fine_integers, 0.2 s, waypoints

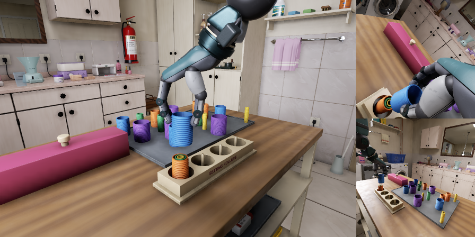R 434 152 149, 0 0 -100, 94 35 0, 37, tips 16 20 124, 24 71 125, 7 72 126. Camera 138 417 274, 72 -62 -30, -66 -75 -2
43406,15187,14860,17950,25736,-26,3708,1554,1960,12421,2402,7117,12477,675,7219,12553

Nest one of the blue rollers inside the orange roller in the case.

42781,16291,14416,17638,25988,-71,2238,1585,2801,12312,2323,6875,12474,661,6716,12431
